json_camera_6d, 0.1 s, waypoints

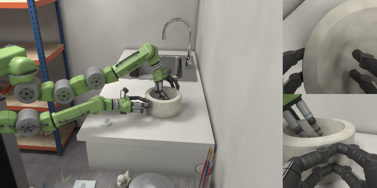R 30 50 1293, 95 0 31, 28 44 -85, 0, tips 18 6 140, 18 15 146, -18 8 147, -18 -1 144. L 154 -1 1383, 46 87 21, -72 49 -49, 67, tips 18 42 146, 18 -41 147, -18 -37 146, -18 42 147. Camera 705, -1 -89 -46
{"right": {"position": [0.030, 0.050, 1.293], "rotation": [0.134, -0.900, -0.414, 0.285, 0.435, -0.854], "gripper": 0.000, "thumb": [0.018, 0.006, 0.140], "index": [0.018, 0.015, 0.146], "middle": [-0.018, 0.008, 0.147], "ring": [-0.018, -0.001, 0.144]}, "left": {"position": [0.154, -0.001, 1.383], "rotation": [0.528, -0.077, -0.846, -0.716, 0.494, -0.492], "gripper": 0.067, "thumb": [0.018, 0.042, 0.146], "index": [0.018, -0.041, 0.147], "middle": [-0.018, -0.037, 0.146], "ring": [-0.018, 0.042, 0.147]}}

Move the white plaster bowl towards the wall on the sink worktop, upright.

{"right": {"position": [0.029, 0.056, 1.301], "rotation": [0.155, -0.904, -0.399, 0.290, 0.428, -0.856], "gripper": 0.000, "thumb": [0.018, 0.006, 0.140], "index": [0.018, -0.010, 0.136], "middle": [-0.018, -0.015, 0.135], "ring": [-0.018, 0.014, 0.136]}, "left": {"position": [0.155, 0.002, 1.378], "rotation": [0.502, -0.071, -0.862, -0.735, 0.491, -0.469], "gripper": 0.050, "thumb": [0.018, 0.042, 0.147], "index": [0.018, -0.006, 0.137], "middle": [-0.018, -0.015, 0.140], "ring": [-0.018, 0.042, 0.147]}}
